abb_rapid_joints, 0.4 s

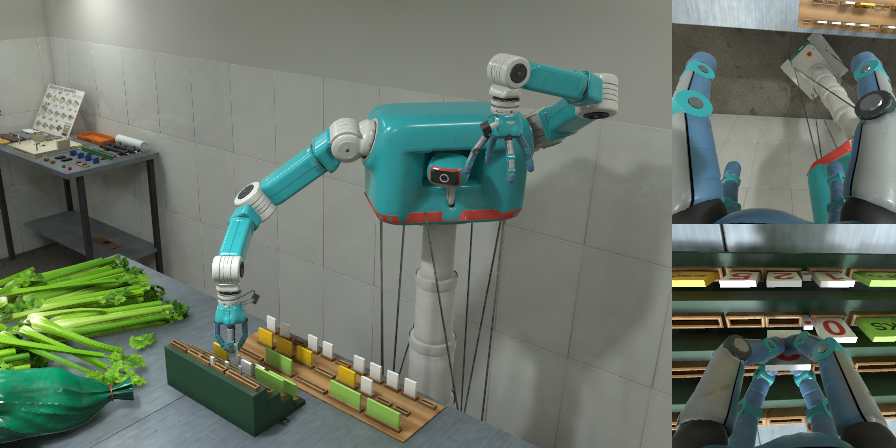R joints -17 52 7 87 56 -74 -9, 252 -611 113, 7 0 -100, 100 -5 7, 5, tips 0 -8 121, 9 0 123, 0 10 123, -9 0 123. L joints 114 27 -69 73 -67 103 -15, 419 -2 621, 0 0 -100, 0 -100 0, 126, tips 0 73 123, 73 0 123, 0 -73 123, -73 0 123. Torso joints 658. Base. Camera 1857 -574 1063, -92 13 -36, 14 99 1
T_ROB_R: MoveAbsJ [-16.6,52.3,6.8,86.6,55.5,-73.7,-9.4], vmax, fine, tool0;
T_ROB_R: g_MoveTo 5.0;
T_ROB_R: Set_thumb [0.0,-8.3,121.5];
T_ROB_R: Set_index [8.6,0.0,122.8];
T_ROB_R: Set_middle [0.0,10.1,122.8];
T_ROB_R: Set_ring [-9.2,0.0,122.7];
T_ROB_L: MoveAbsJ [114.3,27.0,-68.6,72.8,-66.5,103.5,-15.4], vmax, fine, tool0;
T_ROB_L: g_MoveTo 126.1;
T_ROB_L: Set_thumb [0.0,72.7,123.1];
T_ROB_L: Set_index [72.8,0.0,123.1];
T_ROB_L: Set_middle [0.0,-72.8,123.1];
T_ROB_L: Set_ring [-72.8,0.0,123.1];
Set_torso [657.7];
Set_base [0.0,0.0,0.0];

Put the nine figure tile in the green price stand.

T_ROB_R: MoveAbsJ [-14.4,50.2,4.4,81.4,54.7,-70.6,-12.8], vmax, fine, tool0;
T_ROB_R: g_MoveTo 0.0;
T_ROB_R: Set_thumb [0.0,18.1,99.6];
T_ROB_R: Set_index [-29.7,0.0,81.5];
T_ROB_R: Set_middle [-1.0,-28.9,81.8];
T_ROB_R: Set_ring [29.8,0.0,81.7];
